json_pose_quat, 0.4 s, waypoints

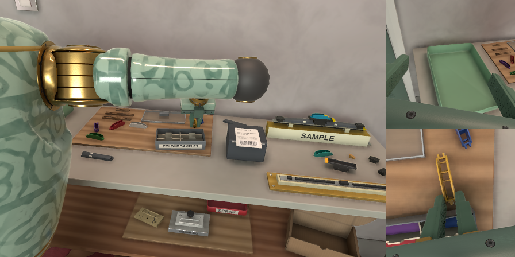R 465 -490 52, 36 2 -93, 4 -100 -1, 15. L 387 337 334, 77 -48 -41, -55 -83 -6, 110. Base. Camera -412 -395 522, 87 -9 -49, -8 -100 4
{"right": {"position": [0.465, -0.490, 0.052], "rotation": [0.008, -0.983, -0.017, -0.181], "gripper": 0.015}, "left": {"position": [0.387, 0.337, 0.334], "rotation": [0.132, 0.799, -0.257, 0.528], "gripper": 0.110}, "base": [0.000, 0.000, 0.000]}

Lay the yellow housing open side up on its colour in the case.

{"right": {"position": [0.449, -0.480, 0.088], "rotation": [0.021, -0.971, 0.196, -0.133], "gripper": 0.012}}
